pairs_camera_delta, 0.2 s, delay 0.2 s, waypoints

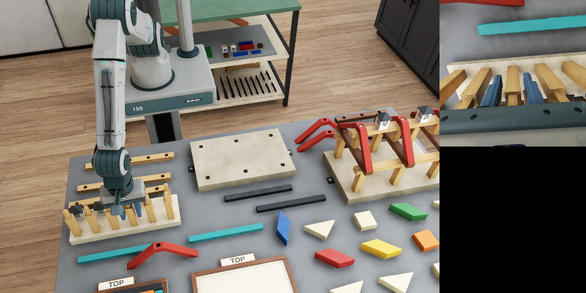R -251 190 1058, 3 69 73, -98 17 -11, 34. Base. Camera 1816, -4 -69 -73

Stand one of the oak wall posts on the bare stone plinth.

position x=+0 y=+0 z=+0 rotation rx=+0.0 ry=+0.4 rz=+0.4 grip=-34
